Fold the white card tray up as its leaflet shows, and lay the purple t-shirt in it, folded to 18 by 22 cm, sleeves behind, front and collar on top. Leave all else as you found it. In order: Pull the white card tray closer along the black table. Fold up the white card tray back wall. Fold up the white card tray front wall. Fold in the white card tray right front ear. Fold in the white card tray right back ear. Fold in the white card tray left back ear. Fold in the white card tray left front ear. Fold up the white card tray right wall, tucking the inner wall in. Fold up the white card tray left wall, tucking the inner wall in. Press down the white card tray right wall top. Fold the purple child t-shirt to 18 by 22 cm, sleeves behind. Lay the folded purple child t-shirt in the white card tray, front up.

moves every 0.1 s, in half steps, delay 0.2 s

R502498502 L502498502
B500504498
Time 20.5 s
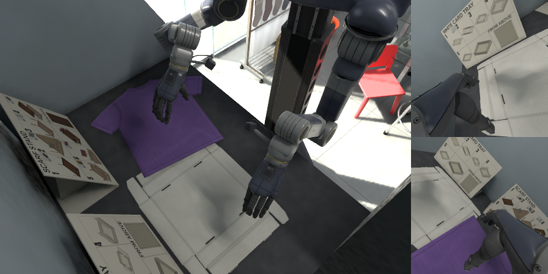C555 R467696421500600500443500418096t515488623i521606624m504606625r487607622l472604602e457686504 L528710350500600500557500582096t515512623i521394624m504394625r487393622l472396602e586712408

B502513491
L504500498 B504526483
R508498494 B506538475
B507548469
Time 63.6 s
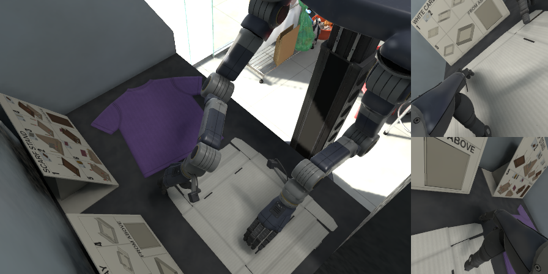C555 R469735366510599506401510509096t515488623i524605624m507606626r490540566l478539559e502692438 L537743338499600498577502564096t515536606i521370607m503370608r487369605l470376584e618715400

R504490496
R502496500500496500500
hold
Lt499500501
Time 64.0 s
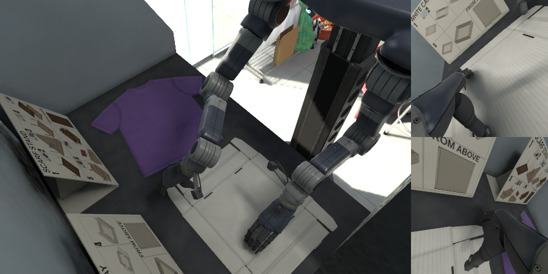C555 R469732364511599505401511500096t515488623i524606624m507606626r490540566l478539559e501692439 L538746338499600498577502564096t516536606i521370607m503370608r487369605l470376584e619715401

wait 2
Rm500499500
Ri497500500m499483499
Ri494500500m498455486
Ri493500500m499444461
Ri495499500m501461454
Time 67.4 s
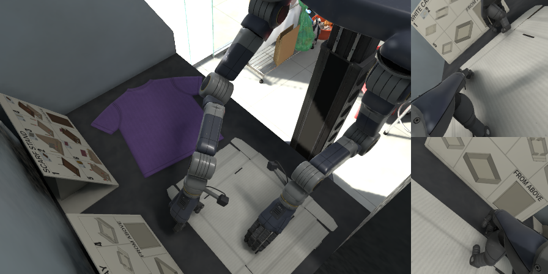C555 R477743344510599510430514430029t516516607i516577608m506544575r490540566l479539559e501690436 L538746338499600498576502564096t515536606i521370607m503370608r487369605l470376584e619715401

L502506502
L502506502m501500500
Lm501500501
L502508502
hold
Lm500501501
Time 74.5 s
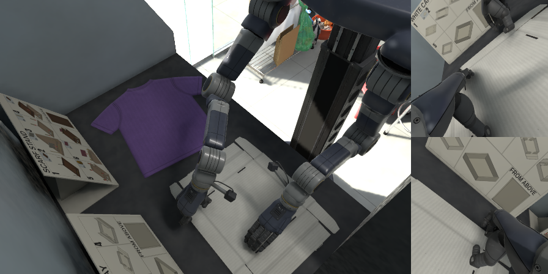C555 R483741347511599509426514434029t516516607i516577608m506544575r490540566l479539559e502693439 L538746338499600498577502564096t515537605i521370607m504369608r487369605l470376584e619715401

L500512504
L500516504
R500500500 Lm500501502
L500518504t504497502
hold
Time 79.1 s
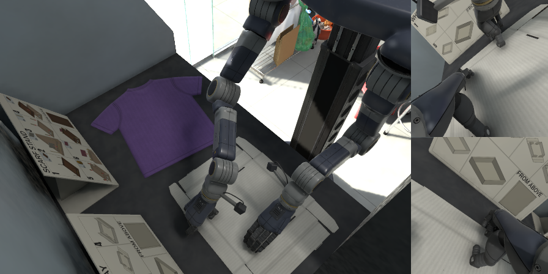C555 R488746340507600504422508437030t516516607i516579608m506544575r490540566l479539559e507693434 L537746338498600498576503564096t515537605i521370607m504369608r487369605l470376584e619715401

R504492504
R506490504i501493498
R506490504 Lm500511506
R506492504i501492497
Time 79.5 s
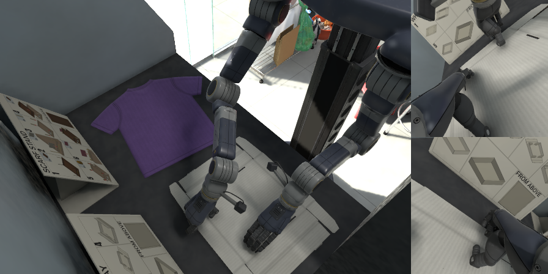C555 R488744341507600505422509438030t516516607i516579609m506544575r490540566l479539559e506693434 L537746338498600498577503564096t514537604i521370607m504369608r487369605l470376584e619715401

Ri500501500
Ri499504501
Ri499505501 Lt501495504
hold
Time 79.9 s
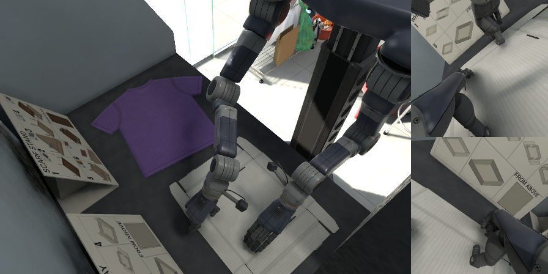C555 R489743341507600505422509438027t516516607i517573607m506544575r490540566l479539559e506693434 L537746338498600498577503564096t514537605i521370607m504369608r487369605l470376584e619715401

R500494504496500506500
R502488510489500514500
R505484514483500521500e498524538 Lm500512505
R505480514481500523500 Lt501495504
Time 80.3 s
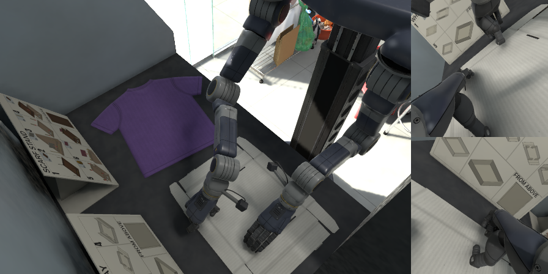C555 R489742341506600504422507437029t516516607i516577608m506544575r490540566l479539559e506693435 L537746338498600498577503564096t515537605i521370607m504369608r487369605l470376584e619715401

R502484510487500519500
R502494504494500508500 L504520504
hold
hold
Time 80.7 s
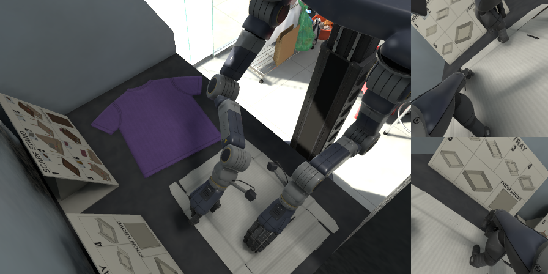C555 R489739344490599492423487438029t516516607i516578608m506544575r490540566l479539559e506699443 L537746338498600498577503564096t515537605i521370607m504370608r487369605l470376584e619715401

hold
Rt504502501i500503502m500500501 Lm499510505
Rt527516504i500519507m499502516r500499507l500500501
Rt546536497i502540504m498527544r498507532l500499513
Rt546554482i506550494m498578543r494547553l493521540
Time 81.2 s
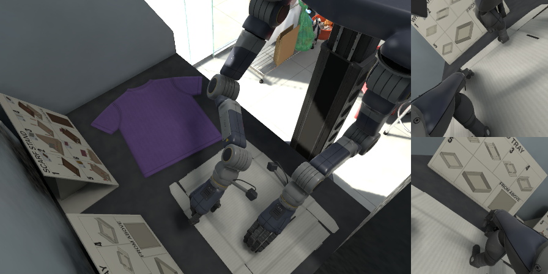C555 R489739344490599491423486438029t517517607i516578608m506544575r490540566l479539559e507699443 L537746338498600498577503564096t515537605i521370607m504370608r487369605l470376584e619715401

Rt523561469i509539487m499598512r490592531l481564537
Rt494553469i509524485m500578480r494588500l480580509
Rt486533479r500551481l489555488 Lt502494504m500509506
Rt489513492i502502497m501509491l499514492
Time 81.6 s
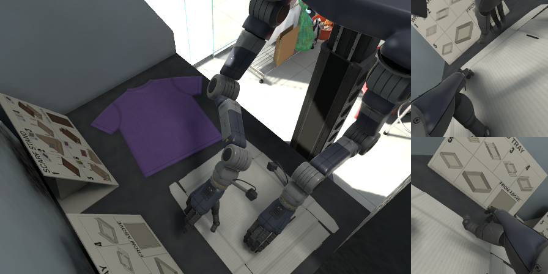C555 R489739344490599491423487438039t573571593i521633607m504618625r483589622l471563602e507699443 L537746338498600498577503564096t515537605i521370607m504370608r487369605l470376584e619715401

Rt496498506i502494506m500477516r501494504l501501498
Rt493488515i502484514m500420518r503446517l503478511 Lm500509505
Rt484482518i502478517m501395478r506406491l512438503
Rt477482513i501477515m501424441r507417450l516426473
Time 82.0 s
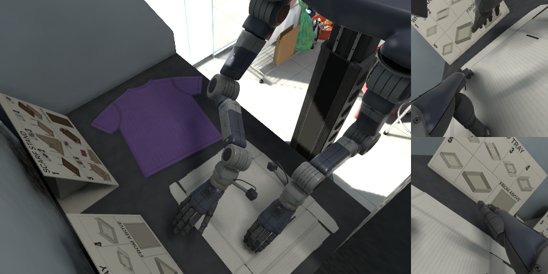C555 R489739344490599491423486438026t560601575i527640601m504645609r483637605l461614593e507699443 L537746338497600497577504564096t515537605i521370607m504370609r487369605l470376584e619715401

Rt482488506i500485508m501472447r503458444l511451452 Lm500508504
Rt490494502i500491504l507486464
Rt497498500m500500494l503500487
Rt499498500r500501494l501501495
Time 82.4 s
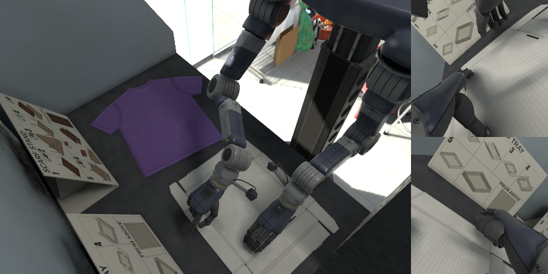C555 R489739344490599491423487438000t536581594i529614620m505540570r490536571l476537571e507699443 L537746338497600497577504564096t515537605i521370607m504370609r487369605l470376584e619715401

R502504502
R506512504498500502500r500501497l500500498
R508520506l500500499 Lm499507504
R508522506498500502500
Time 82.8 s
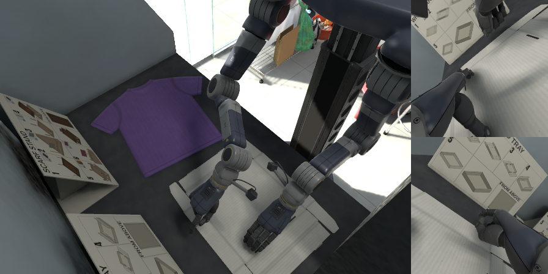C555 R489739344490599491423487438000t533579594i529610621m505540564r490537559l478537555e507699443 L537746338498600498577503564096t515537605i521370607m504370609r487369605l470376584e619715401

R508520504498500504500
R508520504
R506522504
R504522502498500500500
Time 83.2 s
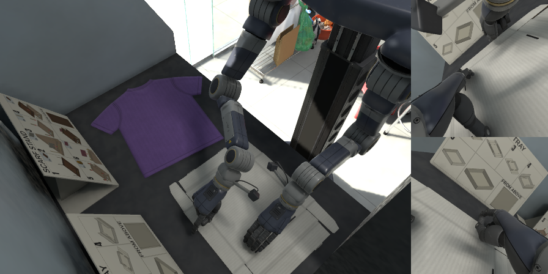C555 R490743345488599490423484438000t533578595i529610621m505540564r490537559l478537555e509701445 L537746338498600498577503564096t515537605i521370607m504370608r487369605l470376584e619715401

R502516502
R502510502
Ri500497501
Lm500507503
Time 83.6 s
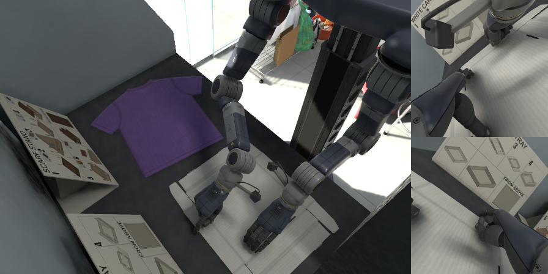C555 R491747345487598488423482438000t533578595i529612620m505540564r490537559l478537554e510702447 L537746338498600498577503564096t515537605i521370607m504370608r487369605l470376584e619715401

Ri500496502 Lm500506503
R502508502
R504508504i500496502
R506506506i500495502
R508506508
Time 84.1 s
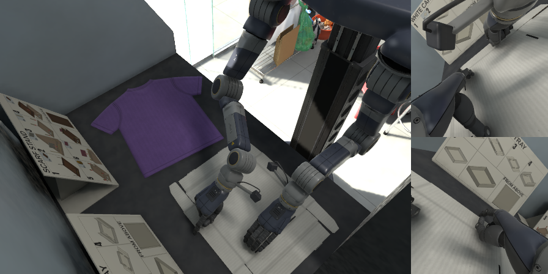C555 R492747345486598487423481439000t533578595i529612620m505540564r490537559l478537554e510702447 L537746338498600498577503564096t515537605i521370607m504370608r487369605l470376584e618715400

R508506508i500493503 Lt501494504
R510506508 Lm500506504
R510506508i500490504
R510506510i500489504
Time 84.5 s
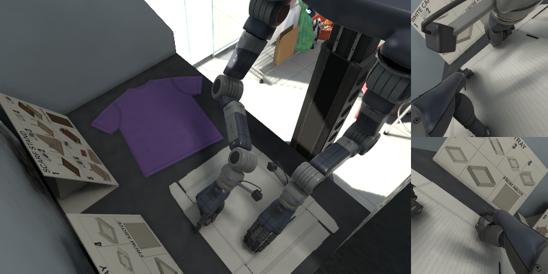C555 R493747346486598488423482439000t533578595i529615620m505540564r490537559l478537554e511703448 L537746338498600498577503564096t515537605i521370607m504370608r487369605l470376584e618715401

R510504508i499487504
Ri499486505
hold
R506506504
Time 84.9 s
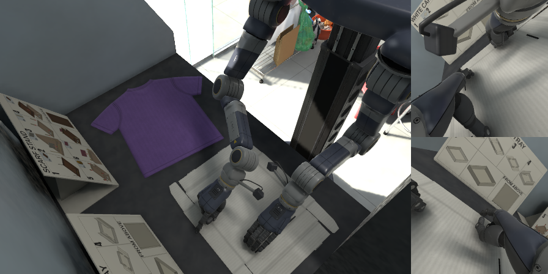C555 R494747347486598488423482439000t533578595i530616619m505540564r490537559l478537554e511704449 L537746338498600498577503564096t515537605i521370607m504370608r487369605l470376584e619715401

Ri499485505
R504502504506500494500
R504496502513500485500i498484506
R504492502519498479500i498483506
R504492502519498477500i498482506 Lm500505505
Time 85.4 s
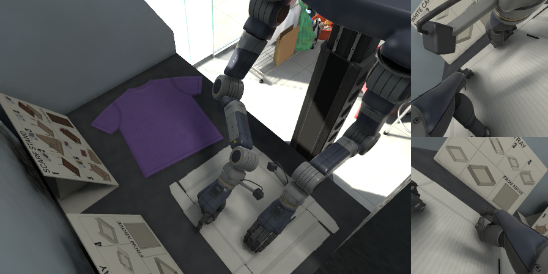C555 R494747347488599489422484439000t533578595i530615619m505540564r490537559l478537554e511703448 L537746338498600498577503564096t514537605i521370607m504370608r487369605l470376584e619715401

R502494502519498477500i498481506
R502494502521498475500 Lt502494505
R502494502521498475500i498481505 Lm499505504
R502494502521500475500i498480505 Lm499505503
